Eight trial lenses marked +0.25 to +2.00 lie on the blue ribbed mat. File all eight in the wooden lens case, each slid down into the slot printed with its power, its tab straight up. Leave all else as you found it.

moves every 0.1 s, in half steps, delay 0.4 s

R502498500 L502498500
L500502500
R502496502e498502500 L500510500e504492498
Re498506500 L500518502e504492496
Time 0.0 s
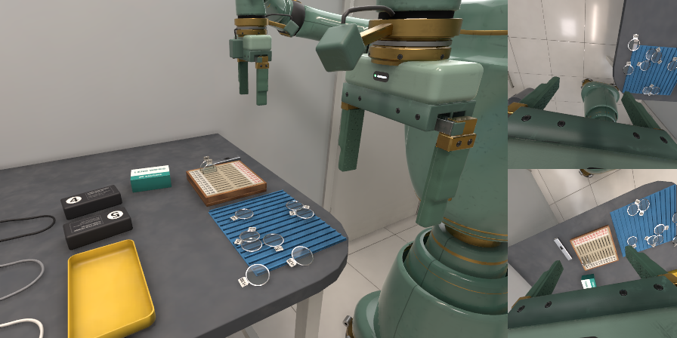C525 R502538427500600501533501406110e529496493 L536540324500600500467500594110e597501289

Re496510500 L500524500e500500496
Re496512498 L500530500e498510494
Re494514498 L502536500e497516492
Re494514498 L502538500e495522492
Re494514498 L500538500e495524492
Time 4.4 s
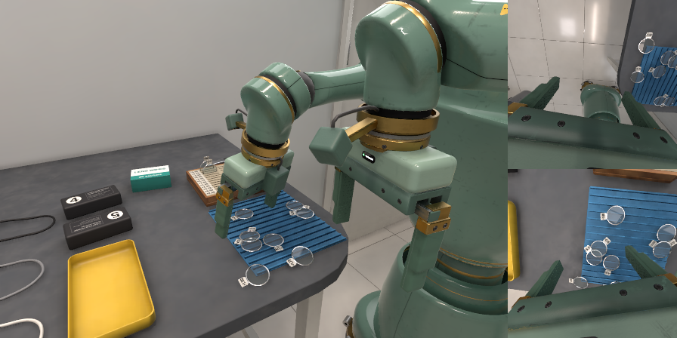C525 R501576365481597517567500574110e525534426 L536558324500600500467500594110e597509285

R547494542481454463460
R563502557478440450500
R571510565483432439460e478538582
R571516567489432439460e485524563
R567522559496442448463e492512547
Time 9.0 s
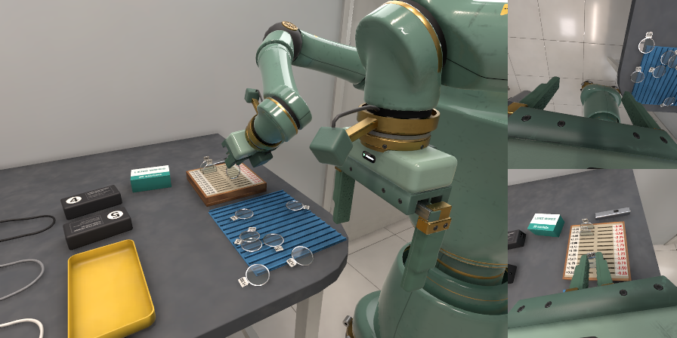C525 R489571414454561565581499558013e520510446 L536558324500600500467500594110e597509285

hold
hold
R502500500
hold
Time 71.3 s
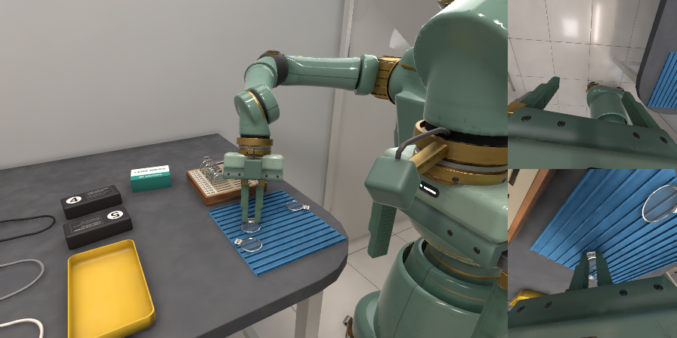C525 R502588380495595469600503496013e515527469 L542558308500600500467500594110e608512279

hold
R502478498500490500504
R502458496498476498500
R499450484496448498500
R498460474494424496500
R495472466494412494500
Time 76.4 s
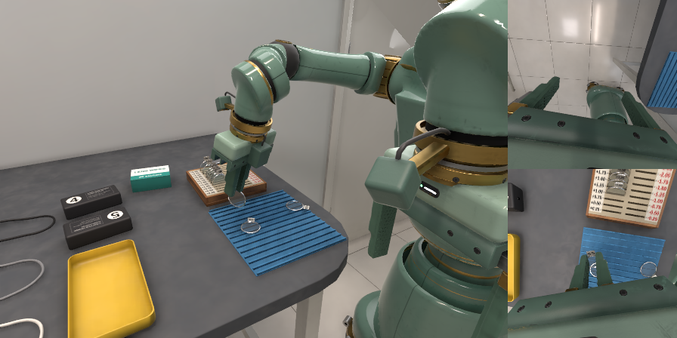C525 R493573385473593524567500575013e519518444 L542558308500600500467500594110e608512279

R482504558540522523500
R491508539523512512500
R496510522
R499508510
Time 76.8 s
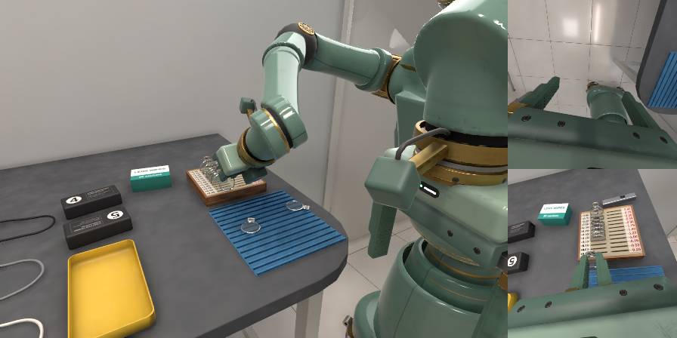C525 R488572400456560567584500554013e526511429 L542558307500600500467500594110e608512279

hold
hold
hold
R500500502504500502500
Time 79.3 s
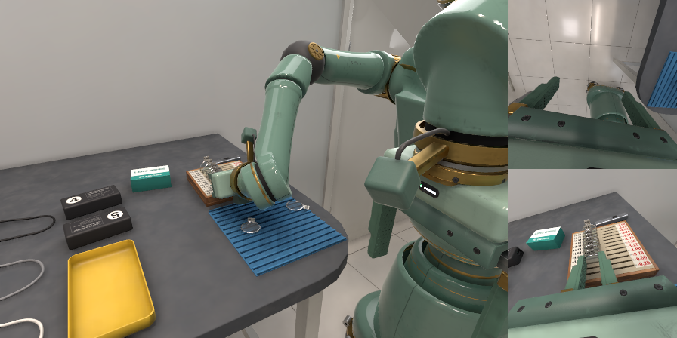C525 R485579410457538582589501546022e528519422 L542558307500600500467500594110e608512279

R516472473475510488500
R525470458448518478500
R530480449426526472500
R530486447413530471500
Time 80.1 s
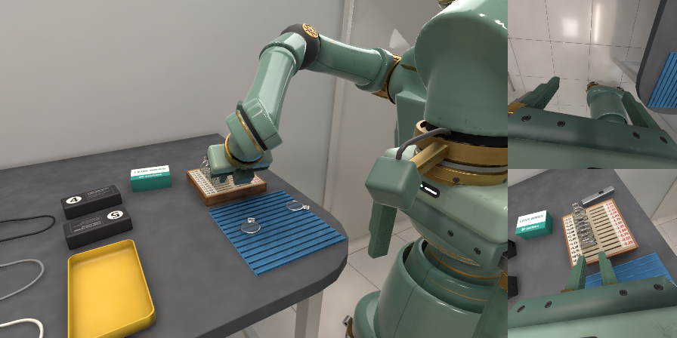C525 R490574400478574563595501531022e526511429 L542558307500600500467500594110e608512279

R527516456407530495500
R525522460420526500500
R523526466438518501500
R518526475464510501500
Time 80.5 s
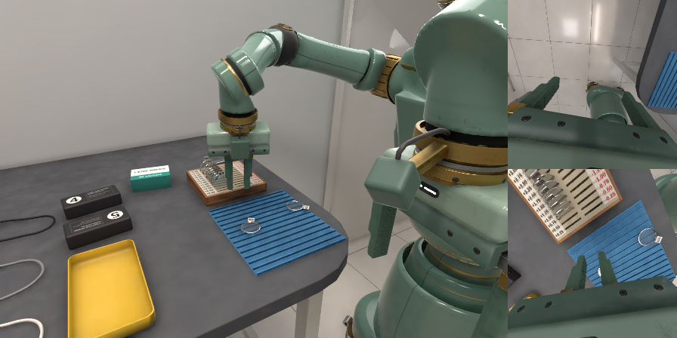C525 R496575390499600505600501509022e518511453 L542558308500600500467500594110e608512279

R513522485
R508516493
hold
hold
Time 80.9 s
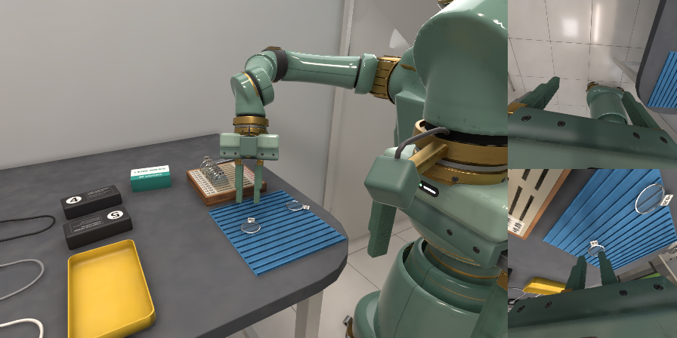C525 R501580382496590456600500493022e516525477 L542558308500600500467500594110e608512279

R500500502
hold
hold
R502512500500496498506
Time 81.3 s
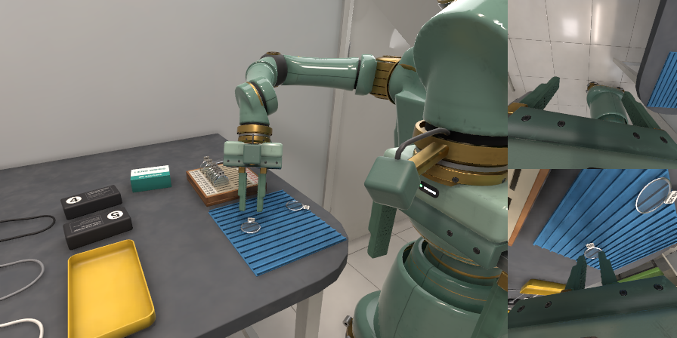C525 R502583380496588454600500492022e516528478 L542558308500600500467500594110e608512279

R502524498500494498500
R502524498
R502514500500498500500
R502508502
hold
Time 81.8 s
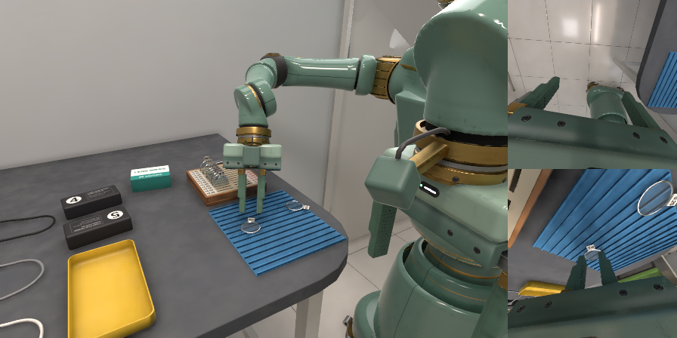C525 R502585380498588454600499494028e516529478 L542558308500600500467500594110e608512279

hold
hold
R500500500
hold
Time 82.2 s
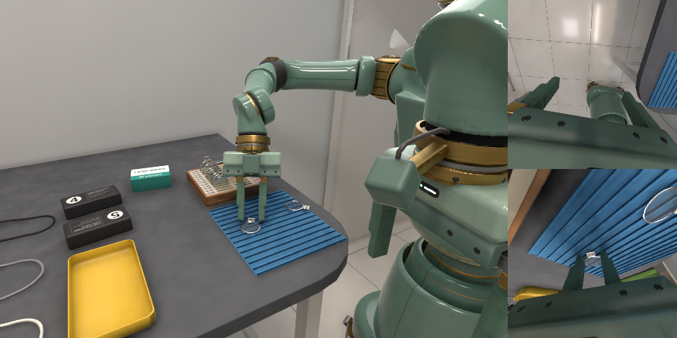C525 R502588380498588453600499495028e516532477 L542558308500600500467500594110e608512279

R502500500
hold
hold
R502500500500500500483
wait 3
R500500500500500500497
hold
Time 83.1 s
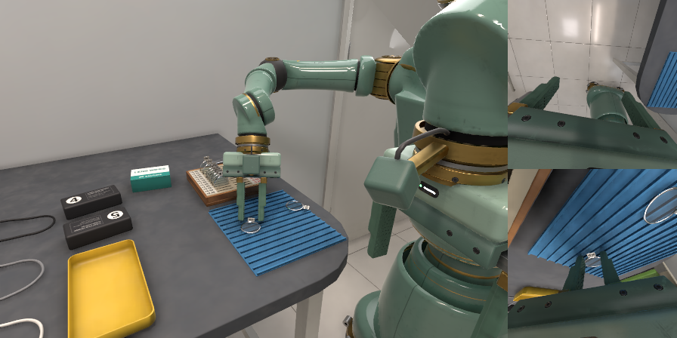C525 R502588380498588453600499495013e516532477 L542558308500600500467500594110e608512279

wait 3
R498478504502498500500
R495456510512496501500
R488440523542488501500
R481440536572478500500
R477448542589472505500e516404368
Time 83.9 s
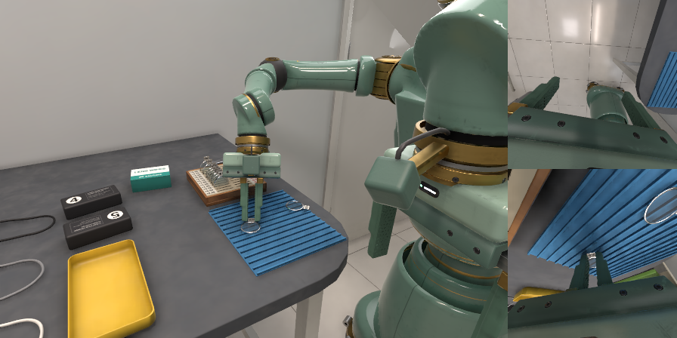C525 R502588380499589454600499495013e516532477 L542558308500600500467500594110e608512279

R478462546593468509500e529422355
R478474548593470515500
R476480548592470521500
R474486550590470527500
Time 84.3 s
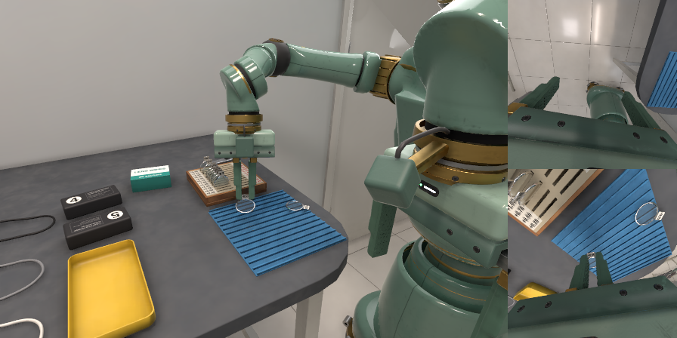C525 R498577386501599487600500506013e516520467 L542558308500600500467500594110e608512279

R472490552587470531500
R474496550575474530500
R475502544558480526500
R482508531533488515500
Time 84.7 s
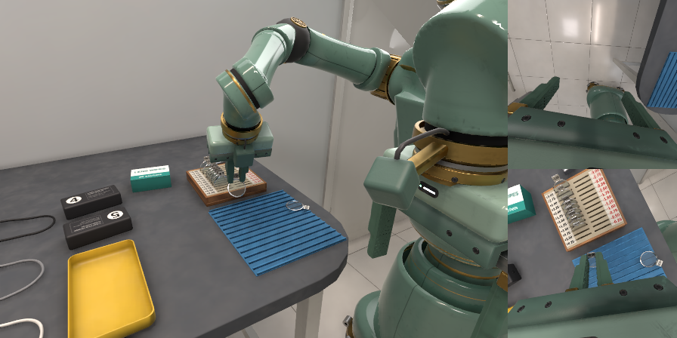C525 R493572396485586549596500529013e523508439 L542558308500600500467500594110e608512279

R489514519515494507500
R497512510
hold
R500500502500500502500
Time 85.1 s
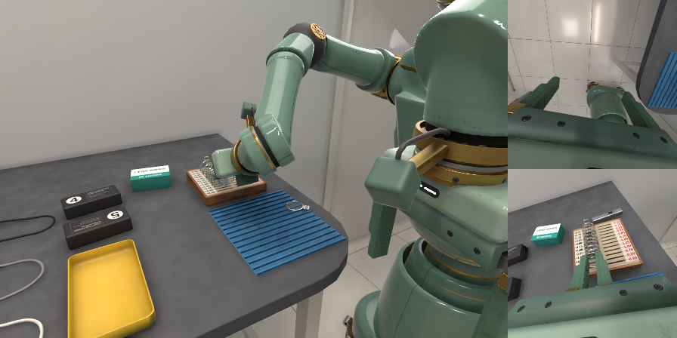C525 R487572406461549578590501544013e529511425 L542558307500600500467500594110e608512279

hold
hold
hold
R500500502502500502500
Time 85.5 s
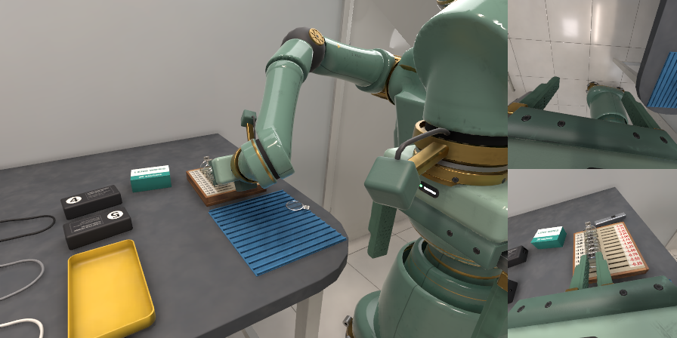C525 R486574407459546579589501546013e528513425 L542558307500600500467500594110e608512279

R500504502506500502500
R500508502
R500508502
hold
hold
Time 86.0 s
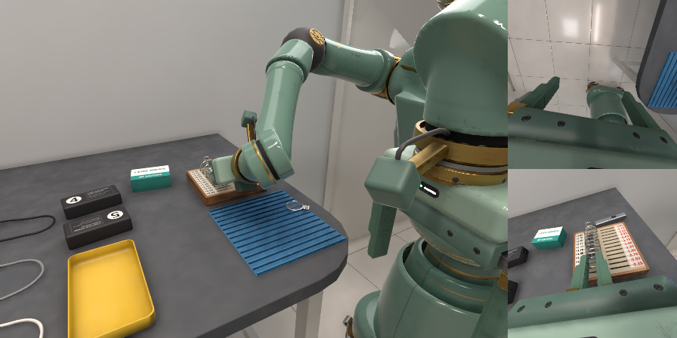C525 R486574407459545579589501546013e528513424 L542558307500600500467500594110e608512279

R502500500
hold
hold
hold
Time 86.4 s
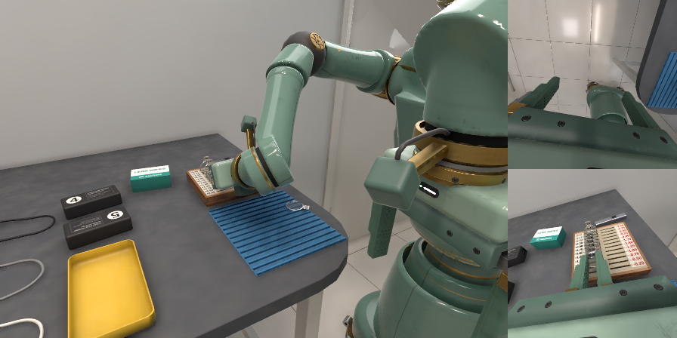C525 R486575408459543580589501546013e528515423 L542558307500600500467500594110e608512279

R502506500
R502512500
R500514502
R500512502
hold
R502504500
hold
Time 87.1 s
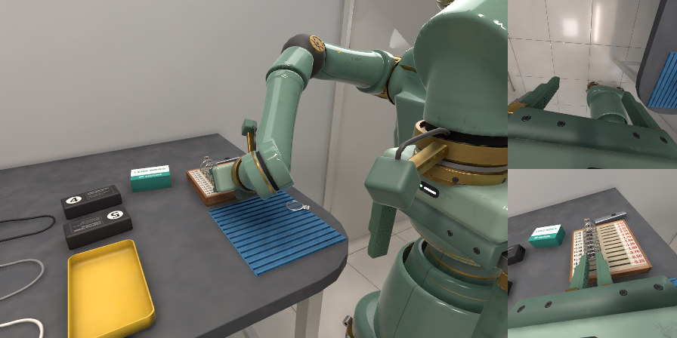C525 R486577408459543580589500546013e528516423 L542558307500600500467500594110e608512279

hold
R502500502500500500510
R502500502500500500509
hold
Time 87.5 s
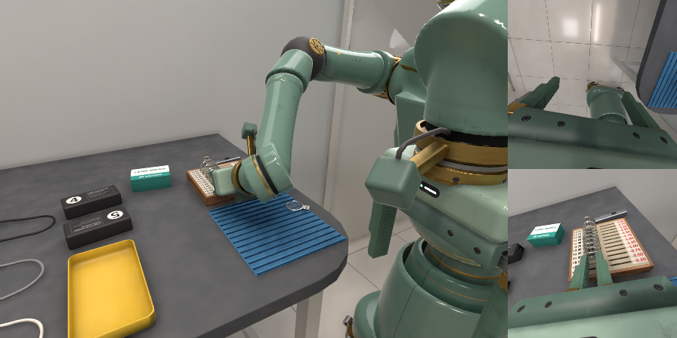C525 R486578408458543580589501546013e528517423 L542558307500600500467500594110e608512279

R500498500
hold
hold
hold
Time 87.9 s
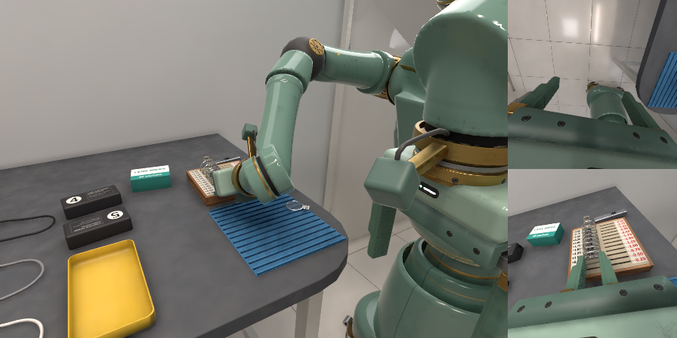C525 R486579408458543580589501546022e528517423 L542558307500600500467500594110e608512279

R511486493485500493500
R521474484469502486500
R534472479446508474500
R546478474425516466500
R550480474415526467500
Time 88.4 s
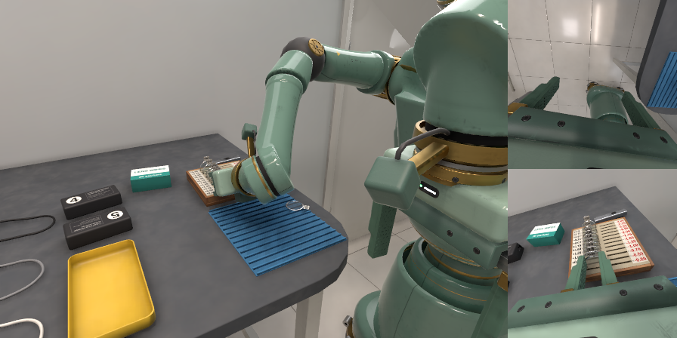C525 R486579407459544580589500546022e528517423 L542558307500600500467500594110e608512279

R548484476415536471500
R548490478418548478500
R547494482423560486500
R545498484431570495500
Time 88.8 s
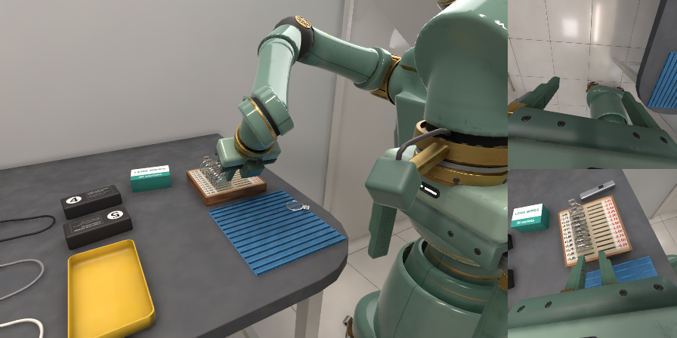C525 R494574403476580555592501538022e524508437 L542558307500600500467500594110e608512279

R543500487442578503500
R543504487453584510500
R541506489461588513500
R541506491469590514500e513472509
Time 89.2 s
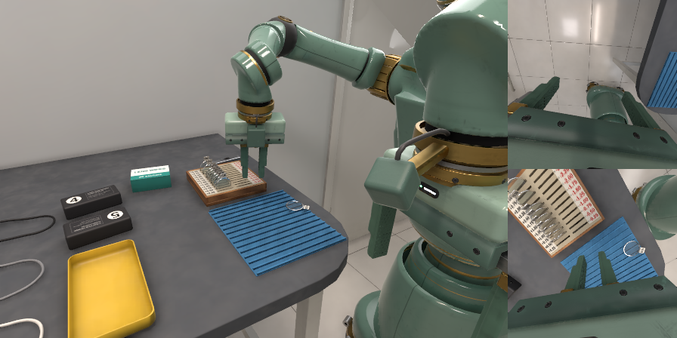C525 R504572398498600506600502501022e519507463 L542558307500600500467500594110e608512279

R542508493479590514500
R542510493485592511500
R540512493491594511500
R540514495497596508500
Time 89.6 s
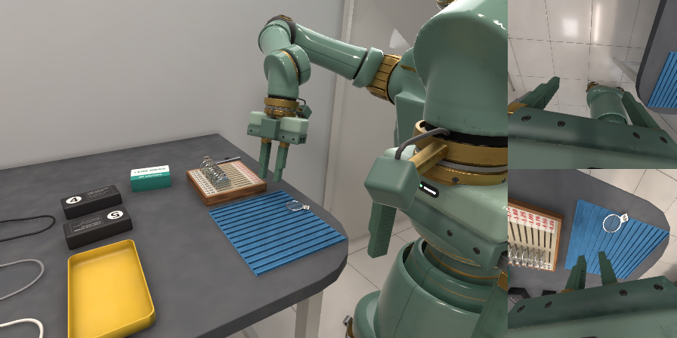C525 R512574396483596479582502442022e521506478 L542558308500600500467500594110e608512279

R542518497498594504500
R542520497498580502500
R538522495500560502500
R530522496500536500500
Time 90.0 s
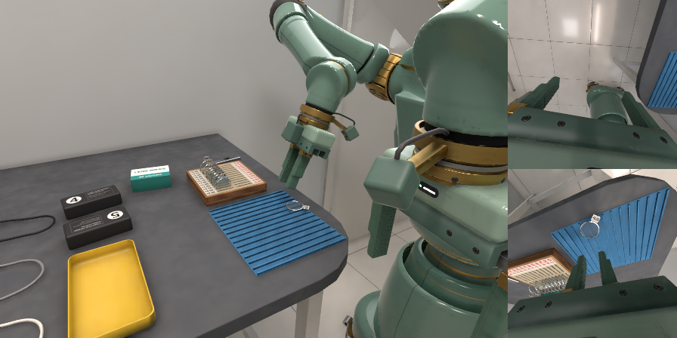C525 R520576395462592490527500404022e524495467 L542558308500600500467500594110e608512279

R520520496
R510512499
R504506500
hold
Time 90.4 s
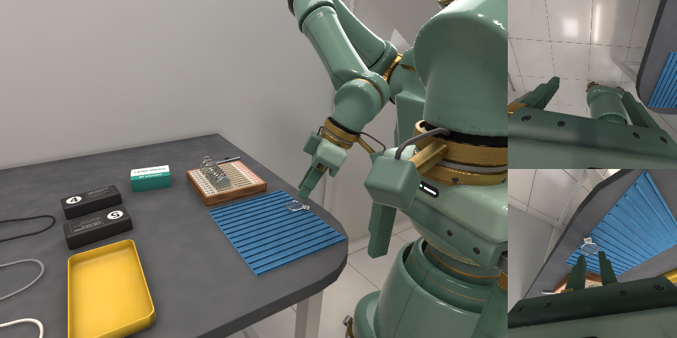C525 R528581394459590511475500403022e533486444 L542558308500600500467500594110e608512279

hold
hold
R498506504500502500500
R494514506500504502500
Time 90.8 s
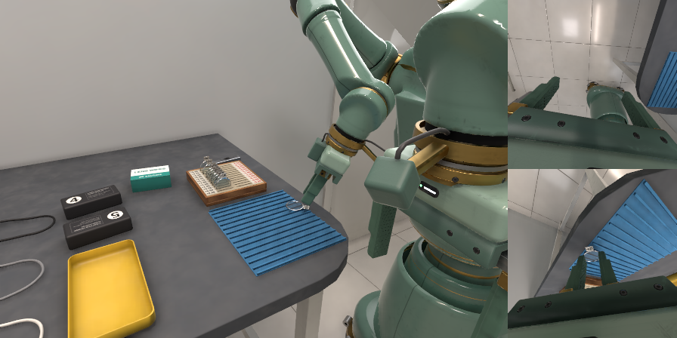C525 R530583394459591512472500404022e534487440 L542558308500600500467500594110e608512279

R496516504
R500512502
R500510502
R500510502
R500508500
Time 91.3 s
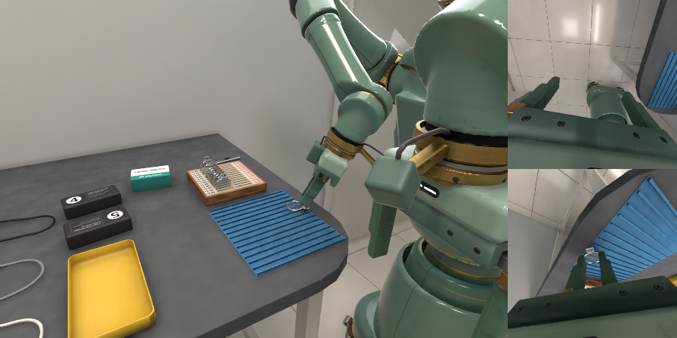C525 R529585394459590512471500404022e533488440 L542558307500600500467500594110e608512279

R502504500
hold
hold
R502502500500500498488
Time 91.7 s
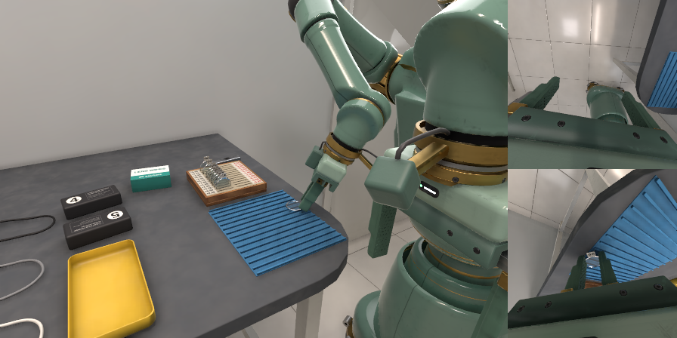C525 R529588394459590512471500404022e533489439 L542558308500600500467500594110e608512279

hold
hold
hold
hold
hold
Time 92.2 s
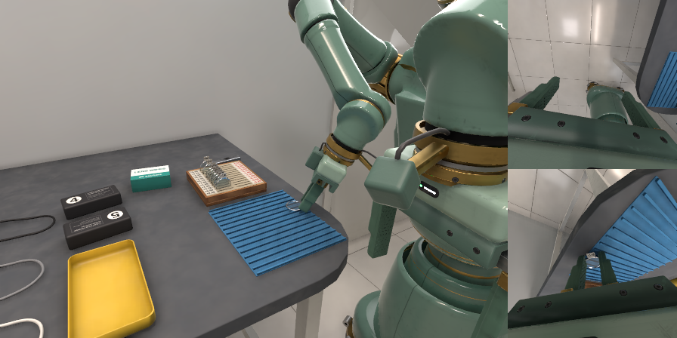C525 R529588394459590512471500404021e533489438 L542558308500600500467500594110e608512279

R494480502500492500500
R486460505500478500500
R476452504500448500500
R470456504500420498500
R466464505502406494500
R466470505503402492500
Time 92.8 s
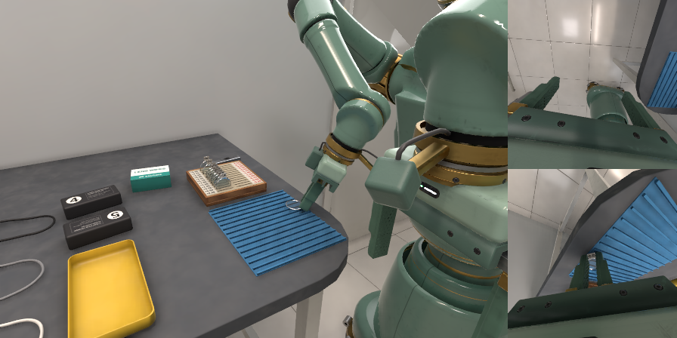C525 R529587394459591511473500404013e532489440 L542558307500600500467500594110e608512279

R468476505507402489500
R468480505511404489500
R466484505519406486500
R466486507527406484500
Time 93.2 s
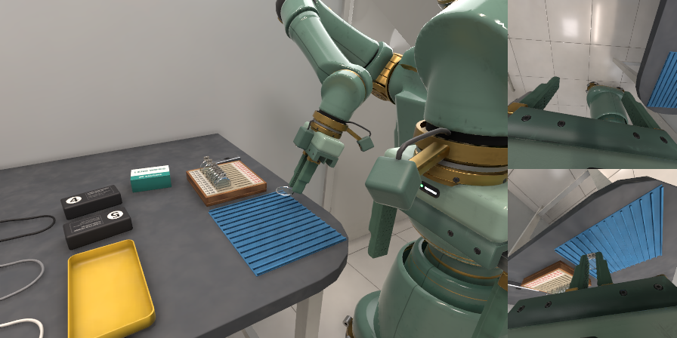C525 R523578395462592491524500403013e526491461 L542558308500600500467500594110e608512279

R467486509537408485500
R465488511547412488500
R463492511558420495500
R461494513568428503500
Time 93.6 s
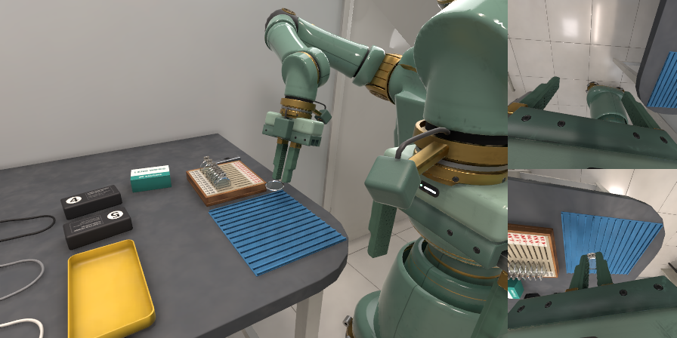C525 R516573396483596479581501441013e521503478 L542558308500600500467500594110e608512279

R459496515577440514500
R455496518584450523500
R449498520589462531500
R447500520587472537500
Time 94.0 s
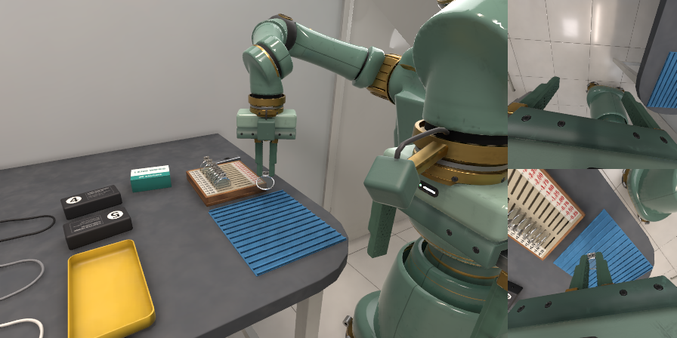C525 R508571398500600506600500501013e519505466 L542558308500600500467500594110e608512279

R449502520575482536500
R455504518559490531500
R465508513536496523500
R478510506515498513500
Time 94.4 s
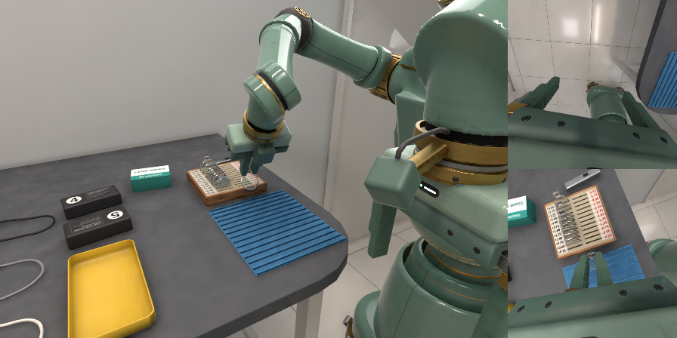C525 R499571401477579557593499538013e525504438 L542558308500600500467500594110e608512279

R488508503
hold
hold
hold
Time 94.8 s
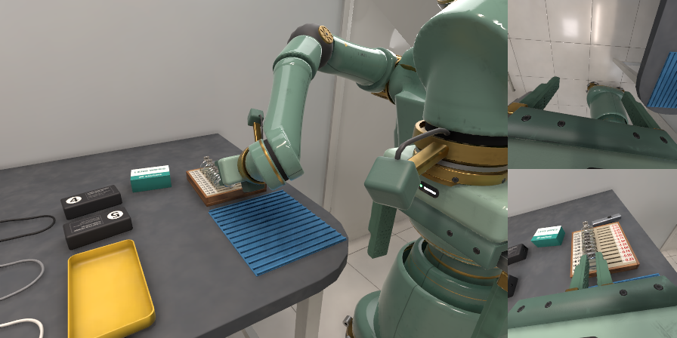C525 R489572404460543581589499545013e531512420 L542558307500600500467500594110e608512279

R500500502506500504500
R498500504511500507500
R500502504508500505500e500514496
hold
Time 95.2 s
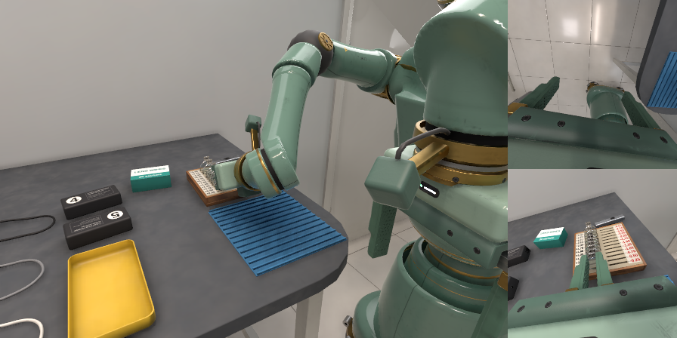C525 R488573405458541581589501546013e531514420 L542558307500600500467500594110e608512279

R500504502
R500506500e494512504
R502506500
hold
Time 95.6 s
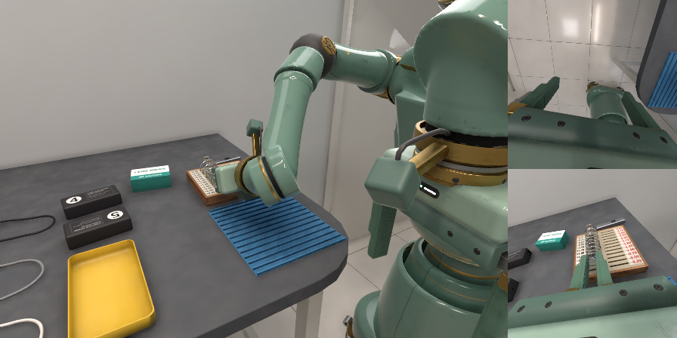C525 R488574405457536583589501546013e532516418 L542558307500600500467500594110e608512279

hold
hold
R500506500
R500512500
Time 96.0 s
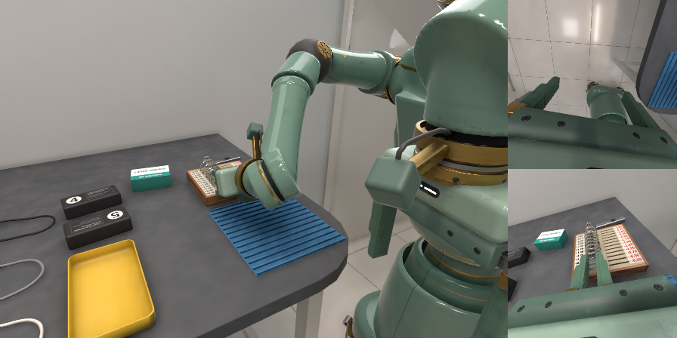C525 R487575405457536583589501546013e531518419 L542558307500600500467500594110e608512279

R502514502
R502512502
R500508502
hold
hold
